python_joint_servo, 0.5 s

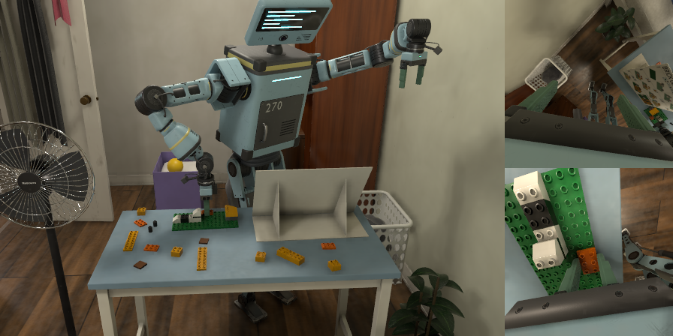R joints 58 95 -112 128 39 -42 0, 130 -442 23, 1 0 -100, -83 55 -1, 31. L joints 122 35 -81 68 98 -115 36, 530 281 512, 0 0 -100, 0 -100 0, 110. Torso joints 501. Base. Camera 1421 -1270 828, -71 59 -38, 64 77 0
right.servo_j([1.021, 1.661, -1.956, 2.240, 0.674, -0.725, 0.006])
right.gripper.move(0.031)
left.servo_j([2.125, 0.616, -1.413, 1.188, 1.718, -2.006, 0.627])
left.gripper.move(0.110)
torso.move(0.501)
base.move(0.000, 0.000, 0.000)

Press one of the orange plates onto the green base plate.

right.servo_j([1.024, 1.685, -1.943, 2.262, 0.693, -0.737, -0.014])
right.gripper.move(0.046)
left.servo_j([2.125, 0.617, -1.413, 1.189, 1.719, -2.006, 0.627])
